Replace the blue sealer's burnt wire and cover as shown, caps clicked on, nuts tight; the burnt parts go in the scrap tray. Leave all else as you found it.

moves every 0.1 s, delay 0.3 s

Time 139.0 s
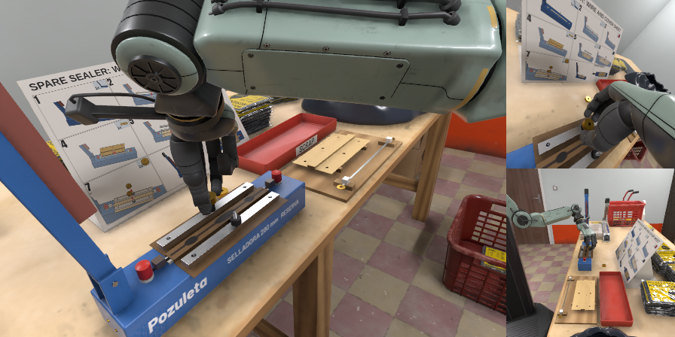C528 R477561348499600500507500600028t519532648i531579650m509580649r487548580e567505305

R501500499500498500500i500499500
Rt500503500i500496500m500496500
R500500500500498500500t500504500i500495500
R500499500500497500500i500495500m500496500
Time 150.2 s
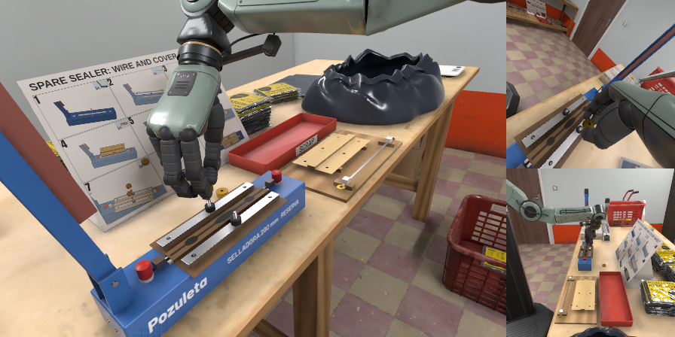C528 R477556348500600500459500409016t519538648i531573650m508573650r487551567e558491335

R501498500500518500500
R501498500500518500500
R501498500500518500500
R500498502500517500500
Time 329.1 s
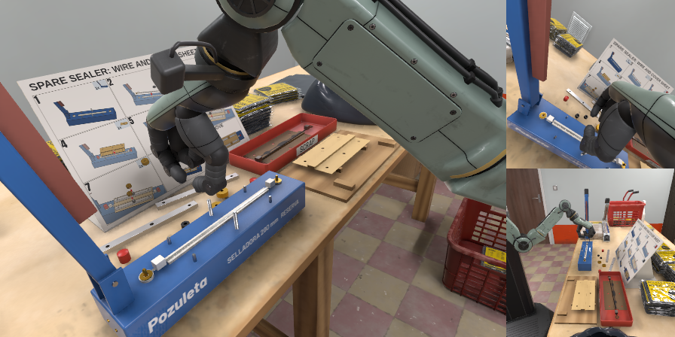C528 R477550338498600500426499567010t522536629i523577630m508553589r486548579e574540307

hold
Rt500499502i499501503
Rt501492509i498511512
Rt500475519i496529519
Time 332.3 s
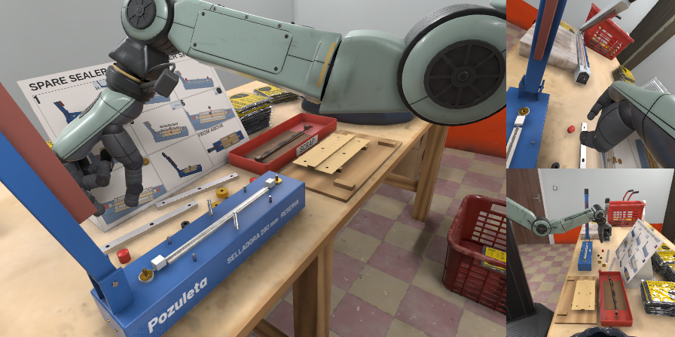C528 R442560345500600500406500466015t519532648i520579650m508552589r486548579e548516327

R498514500
R498515500500499500500
R499516500
R500514500
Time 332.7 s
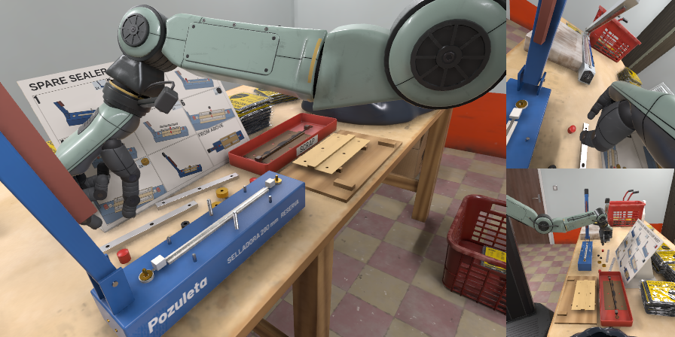C528 R440565346500600501408500460015t519532649i521580650m508552590r486548579e545512329

R501509500
hold
hold
hold
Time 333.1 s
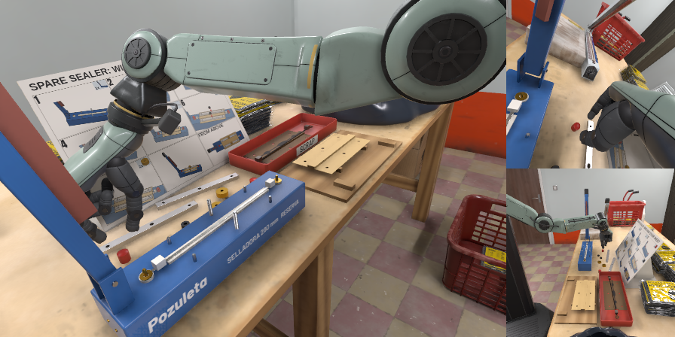C528 R439572346501600500408501460015t519532649i521580650m508552590r486548579e544511329

hold
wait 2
R502506496
R504512493
R503514493
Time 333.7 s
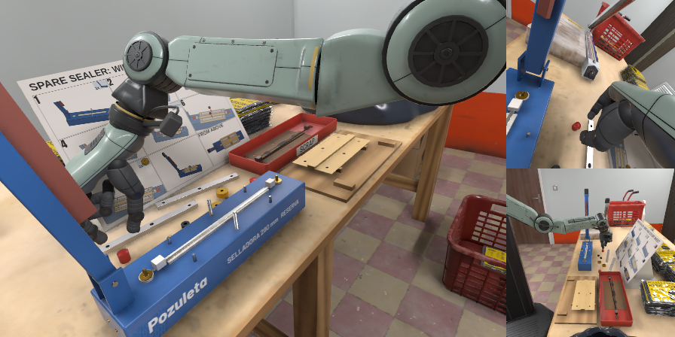C528 R439572346500600500408500460015t519532649i521580650m508552590r486548579e544511329

R502512496499500501500
R501512498
R501511499500500500500
R500506499
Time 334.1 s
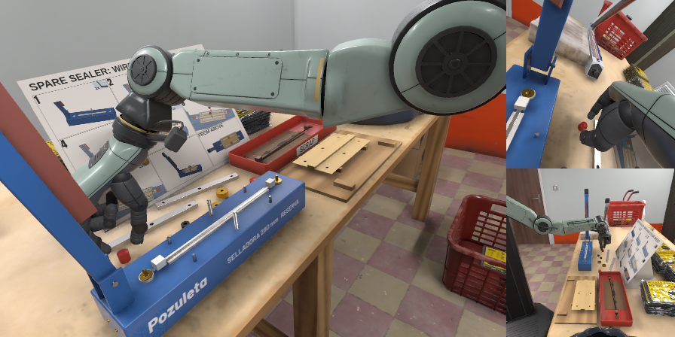C528 R440577343500600500408500460015t519532649i521580650m508552590r486548579e546513328

R500502500
hold
hold
Rt500504500i500497500
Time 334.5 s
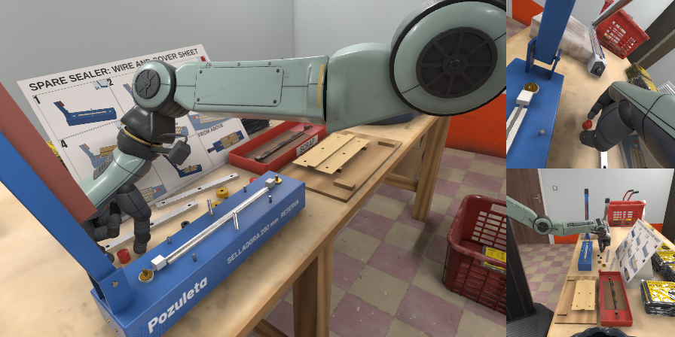C528 R441581343500600500408500460015t519532649i521580650m508552590r486548579e546513328

Rt500505500i500496500
Rt500505500i500495500
Rt500505500i500495500
Rt500504500i501495500
Rt500504500i501495500
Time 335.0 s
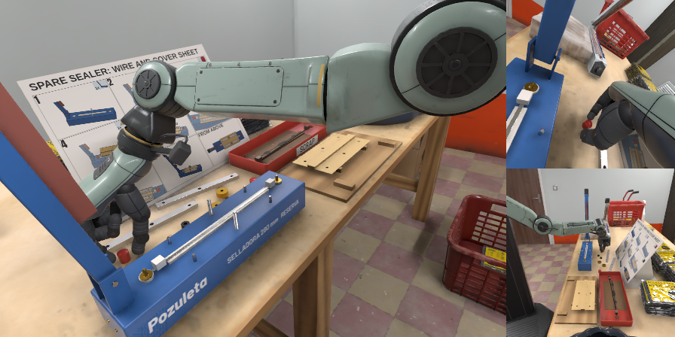C528 R441581343500600500408500460010t520536649i521577650m508552590r486548579e546514328

Rt500501500i500499500
Rt501514495i502486495m500500498r500500499
Rt503527489i505474489m500499496r500500496
Rt504536484i507465483
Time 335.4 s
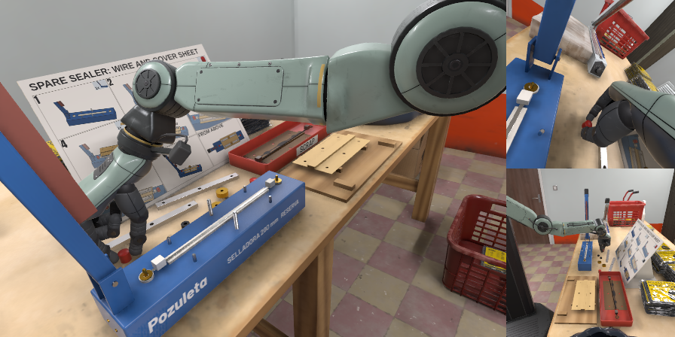C528 R441581343500600500408500460005t520539649i521573651m508552590r486548579e546514328

Rm500500496r500500496
Rt507533485m500500496r500500497
Rt510534485m500500496r500501497
Rm500500496r500501497
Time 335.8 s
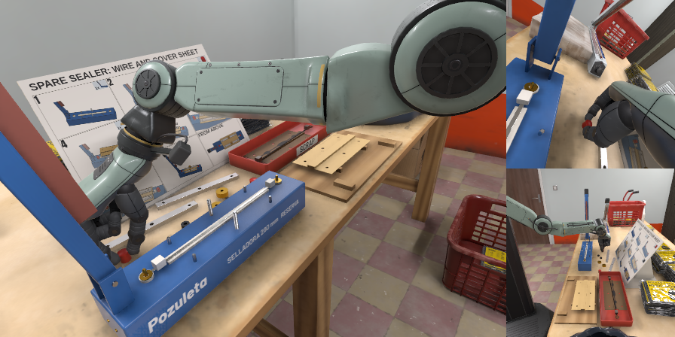C528 R441581343500600500408500460000t516542647i524571650m508552586r486548576e546514328

hold
R500494500m500500496r500501497
R500484500
R500472500m500501497r500501497
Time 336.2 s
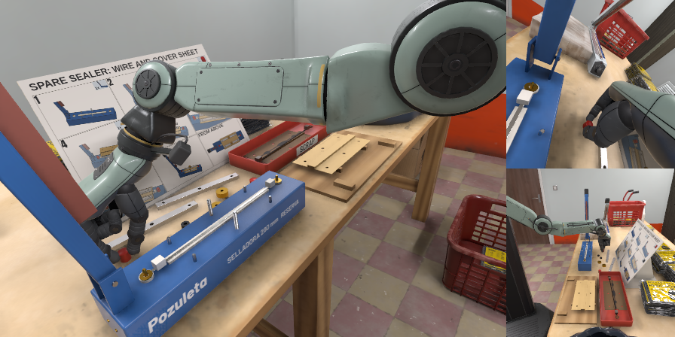C528 R441581343500600500408500460001t517542648i521571650m508552581r486549572e546514328

R501462500
R501459499500501500500
R502463497500503500500m500501498r500501499
R505471494500506499500
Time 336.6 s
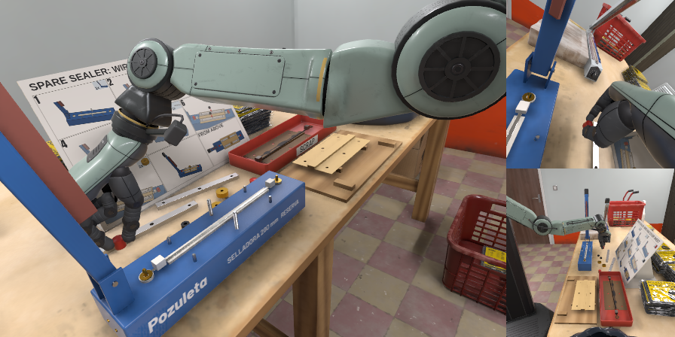C528 R441572343500600500408500460001t518542648i521571650m508553577r486550568e546514328

R507479492500510499500
R509488489500513499500
R511496487500516499500
R512500486500517500500
